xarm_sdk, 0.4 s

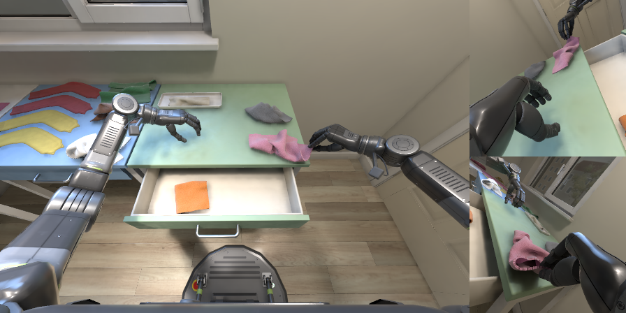R 506 -283 822, 32 46 -83, 49 67 56, 0, tips 14 35 126, 21 50 125, 4 49 126, -12 47 122, -28 49 109. L 562 170 812, -1 -37 -93, -30 89 -35, 46, tips 15 -16 125, 21 -77 126, 4 -77 125, -13 -78 122, -28 -79 110. Base. Head 0 48. Camera 130 -1 1289, 58 0 -82, 0 -100 0
right.set_servo_cartesian([505.7, -283.2, 822.3, 145.9, -0.4, 144.1])
right.set_gripper_position(0)
right.move_thumb(14.3, 35.5, 125.9)
right.move_index(20.6, 50.1, 125.5)
right.move_middle(4.1, 49.2, 126.5)
right.move_ring(-12.4, 47.2, 121.8)
right.move_little(-27.6, 48.9, 109.5)
left.set_servo_cartesian([561.9, 169.6, 812.3, -159.5, -7.0, -164.0])
left.set_gripper_position(407)
left.move_thumb(14.7, -16.3, 124.6)
left.move_index(21.0, -77.3, 125.6)
left.move_middle(4.0, -77.3, 125.4)
left.move_ring(-12.8, -77.7, 122.0)
left.move_little(-27.7, -79.3, 109.6)
base.move(0.0, 0.0, 0.0)
head.move(0.0, 47.9)

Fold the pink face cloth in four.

right.set_servo_cartesian([517.5, -261.6, 856.1, 154.8, -0.3, 138.1])
right.move_thumb(16.2, 55.2, 119.9)
right.move_index(20.3, 43.3, 122.5)
right.move_middle(4.7, 43.3, 123.5)
right.move_ring(-12.4, 47.6, 121.8)
right.move_little(-27.7, 48.9, 109.5)
left.set_servo_cartesian([560.2, 175.9, 822.5, -158.3, -11.7, -157.9])
left.set_gripper_position(396)
left.move_thumb(14.6, -17.0, 124.6)
left.move_index(21.0, -76.3, 125.6)
left.move_middle(4.0, -77.4, 125.3)
left.move_ring(-12.7, -77.8, 122.0)
left.move_little(-27.7, -79.1, 109.6)
head.move(-0.1, 48.0)
